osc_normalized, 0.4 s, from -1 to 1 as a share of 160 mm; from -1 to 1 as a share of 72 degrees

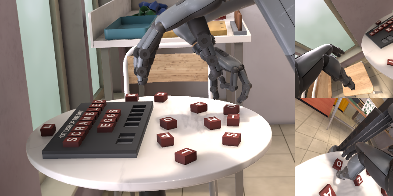R 275 -366 52, 1 0 -100, -88 48 -1, 52, tips 17 13 123, 27 80 125, 6 81 125, -13 40 66. L 426 100 235, 0 0 -100, -100 0 0, 96, tips 17 13 122, 29 -106 123, 6 -107 125, -18 -107 121. Base. Camera 469 872 419, 2 -96 -28, -100 0 -6

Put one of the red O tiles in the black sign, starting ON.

[-0.028, -0.001, -0.047, 0.001, 0.003, 0.031, -0.08, 0.000, 0.000, 0.000, 0.000, 0.000, 0.000, 0.000, 0.000, 0.000, 0.000, 0.000, 0.000, 0.000, 0.000, 0.000, 0.000, 0.000, 0.000, -1.00, 0.000, 0.000, 0.000, 0.000, 0.000, 0.000, 0.000, 0.000, 0.000, 0.000, 0.000, 0.000, 0.000, 0.000, 0.000]
